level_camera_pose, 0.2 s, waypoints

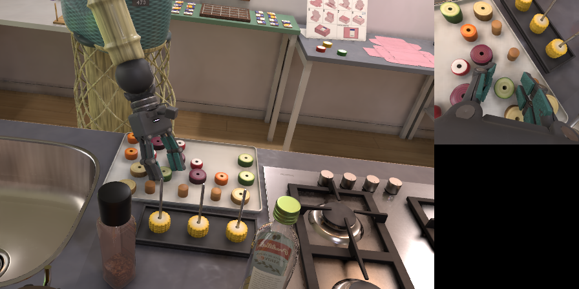R -60 557 692, 39 82 -42, -73 -1 -69, 53. Base. Camera 592, 6 56 82, 99 -11 0
R485639423539582458427499431053 B500500500

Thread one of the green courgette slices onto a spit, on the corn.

R485639423539582459427500431039
